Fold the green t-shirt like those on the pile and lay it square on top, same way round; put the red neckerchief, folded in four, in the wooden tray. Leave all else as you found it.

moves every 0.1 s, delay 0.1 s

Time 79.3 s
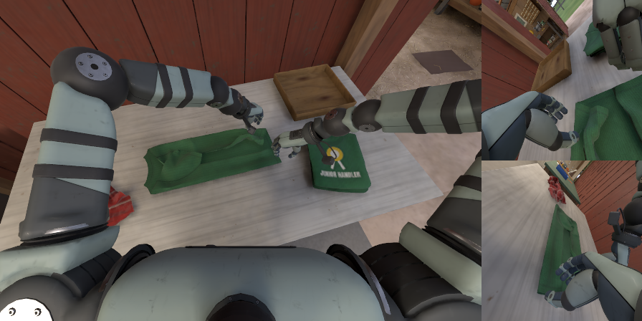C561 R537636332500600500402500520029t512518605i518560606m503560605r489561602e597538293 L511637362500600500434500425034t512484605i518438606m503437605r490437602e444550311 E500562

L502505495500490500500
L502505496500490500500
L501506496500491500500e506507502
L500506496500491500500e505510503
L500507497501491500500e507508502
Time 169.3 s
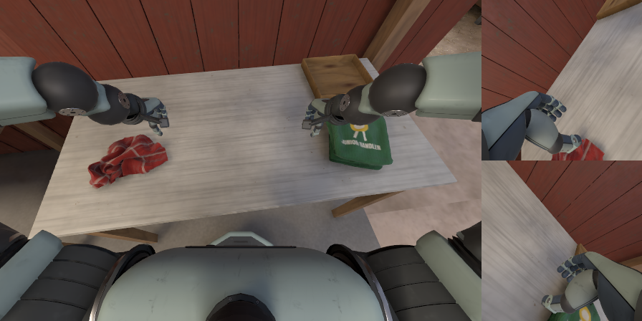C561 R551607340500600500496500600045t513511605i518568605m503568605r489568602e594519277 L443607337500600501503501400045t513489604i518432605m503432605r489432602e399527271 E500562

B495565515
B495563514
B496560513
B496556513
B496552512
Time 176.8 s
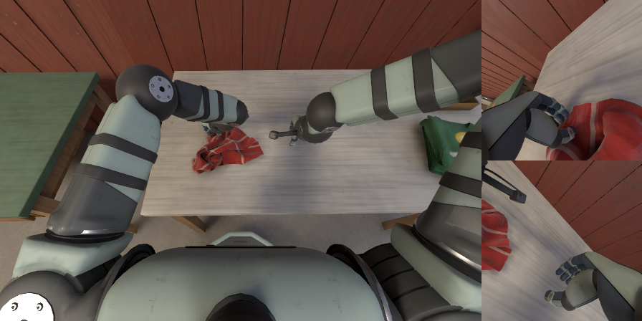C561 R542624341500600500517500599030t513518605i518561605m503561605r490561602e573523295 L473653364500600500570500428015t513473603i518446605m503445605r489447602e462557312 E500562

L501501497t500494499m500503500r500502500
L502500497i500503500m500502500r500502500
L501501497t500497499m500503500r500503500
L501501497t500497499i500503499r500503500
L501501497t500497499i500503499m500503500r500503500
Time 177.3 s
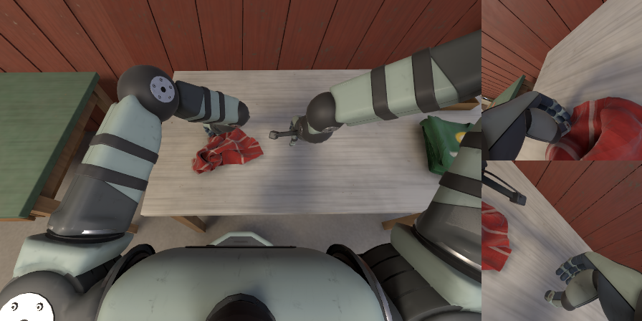C561 R542625341500600500517500599030t513518605i518561605m503561605r490561602e573523295 L474653363500600500570500428000t514464601i518453604m503450604r489451602e463557312 E500562

L501501497
L501501497
Lt500497499m500501500r500501500
Li499503499r500501500
hold
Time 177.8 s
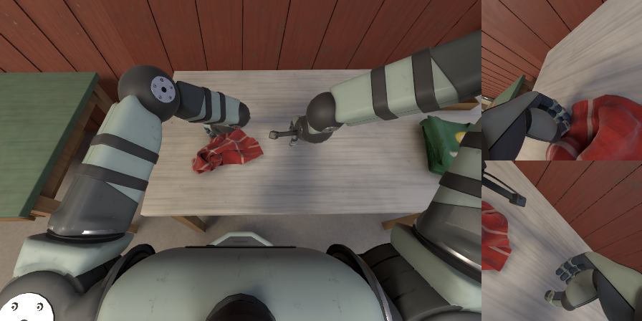C561 R542625341500600500517500599030t513518605i518561605m503561605r490561602e573523295 L475653363500600500570500428000t514462601i517455603m503453603r489454602e463557312 E500562

Lm500501500r500501500
Li500502500
hold
Lt501497499
Lt501496499i500503499m500501500r500501500
R499500499t500502500i500499500m500499500r500498500 L499500499499501500500
R496501499500502500500t500503499i500500501m501500500 L498494500499503500500
R493502499500504500500t501508499i500497500m500498500r500498500 L497488501500506500500i500504499m500501500
R490503498501505499500t500501500i500498500 L496483502500508500500
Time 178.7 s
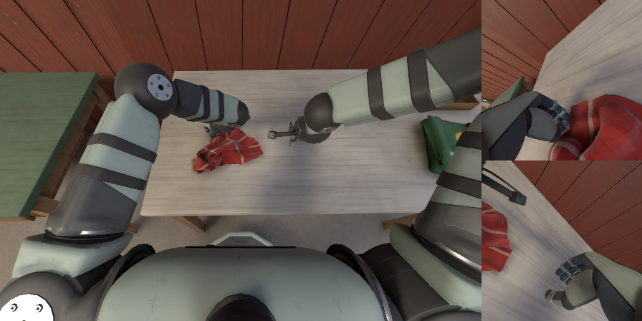C561 R541625341500600500519501598027t513520604i518560605m504560605r490560602e572523295 L474652363500600500567500426000t513462601i517455604m503454603r489456602e462555311 E500562

R489503498501505499500t500504499i500497499 L494481502500509500500t501496499m500501500r500501500
R490504499500506500500t499497500i500500501 L494483502500509500500t500508503i500497501m500498501r500502500
R494503499500504500500i500501500 L496490501500506500500t500504503i500501501m500502501
R498501499i500501500 Lt500503503m500502502
Rt500498501 Lt500499501i500503501m500503501
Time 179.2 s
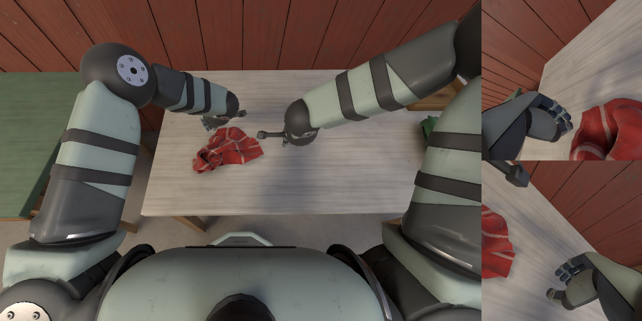C561 R537627341500600500527500596025t513521604i518559605m503559605r490559602e563524298 L473645364500600499556500417000t512466604i518454605m503454605r489457602e457547310 E500562

Lt500499500m500499500r500496500
L502499499500501500500t500506500i500494500m500494500r500491500
L505499499500504500500t500510500i500489500m500490500r501492500
L507499500500506500500t500513500i500488499m500488500r501491500
L509499500500506500500t500513500i500487500m500488500r500489500
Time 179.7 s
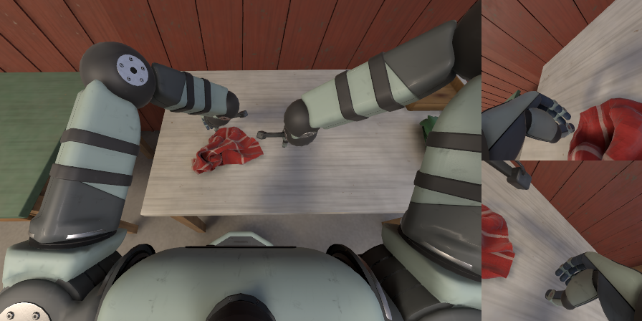C561 R537627341500600500527500596026t512520605i518559605m503559605r490559602e563524298 L474645364500600499553500415010t512472604i518449606m503449605r490450602e457547310 E500562

L509499499500507500500t500511500i500489500m500489500r500487500
L509499499501508500500r500491500
L508500500501509500500r500494500
L507500500500509500500i500499500
L505499499500509500500
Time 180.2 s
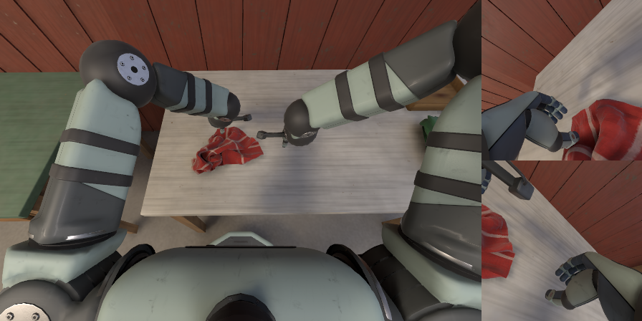C561 R537627341500600500527500596026t512520605i518559605m503559605r490559602e563524298 L479645365499600500538500408035t512484604i518436605m503437605r490436602e457546309 E500562

L503499499500509499500
L502500499500508499500
L501500499500508500500
L500501499500507500500
L500503500500505500500
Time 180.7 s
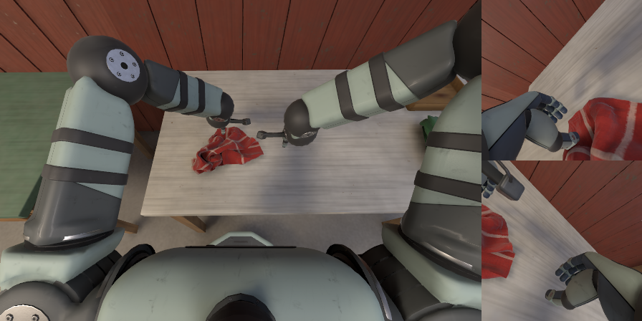C561 R537627341500600500527500596026t512520605i518559605m503559605r490559602e563524298 L481645365500600500524500403036t512485604i518436605m503436605r490436602e454545309 E500562

L500503499500503500500
hold
L499499499
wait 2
L500501499
L500504499
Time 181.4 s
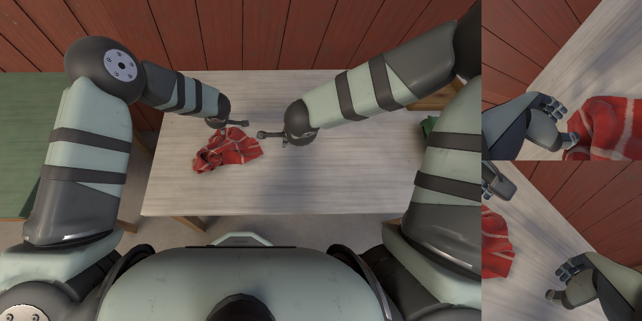C561 R537627341500600500527500596026t512520605i518559605m503559605r490559602e563524298 L480646365500600500521500402036t512485604i518436605m503436605r490436602e454545309 E500562

L500508499501501500500
L499509499
L499509499
L500507500
L500504499
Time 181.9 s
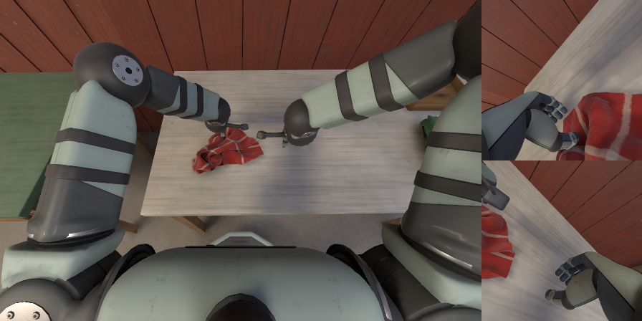C561 R537627341500600500527500596026t512520605i518559605m503559605r490559602e563524298 L480650365500600500520500402036t512485604i518436605m503436605r490436602e454548310 E500562

hold
hold
hold
L499500499
hold
L500501499
